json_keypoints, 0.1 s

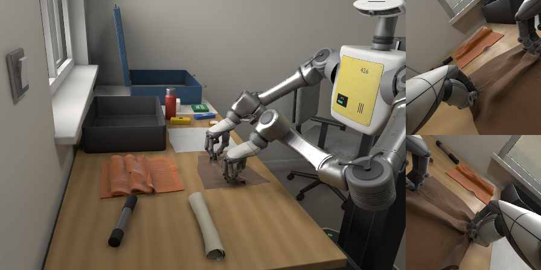R 593 -107 17, 1 1 -100, 100 4 1, 0, tips 19 51 131, 24 63 136, 4 54 132, -11 47 60. L 592 85 16, 1 0 -100, -100 3 -1, 0, tips 20 -58 128, 24 -64 135, 6 -46 128, -11 -47 61. Base. Camera 953 1004 551, -24 -90 -36, -97 24 5
{"right": {"points": [592.6, -107.6, 136.6, 583.4, -107.2, 16.5, 603.4, -106.5, 16.6], "thumb": [18.9, 51.1, 130.6], "index": [24.2, 63.2, 136.0], "middle": [3.6, 53.6, 131.8], "ring": [-10.8, 47.0, 60.0]}, "left": {"points": [590.4, 85.1, 135.8, 582.1, 84.9, 15.6, 602.1, 84.3, 15.9], "thumb": [20.3, -58.4, 128.4], "index": [24.2, -64.3, 135.3], "middle": [6.2, -45.7, 127.5], "ring": [-11.0, -46.6, 60.6]}, "base": [0.0, 0.0, 0.000]}

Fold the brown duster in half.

{"right": {"points": [593.7, -108.3, 131.1, 583.8, -108.6, 11.1, 603.8, -107.9, 11.2], "thumb": [21.8, 80.3, 113.4], "index": [20.9, 39.5, 125.5], "middle": [5.2, 41.8, 125.6], "ring": [-10.8, 47.0, 60.1]}, "left": {"points": [591.1, 84.4, 131.8, 582.0, 84.8, 11.7, 602.0, 84.2, 11.9], "thumb": [22.3, -81.8, 113.1], "index": [21.2, -40.3, 125.3], "middle": [5.6, -43.3, 125.8], "ring": [-11.0, -46.7, 60.6]}, "base": [-0.1, 0.0, 0.000]}
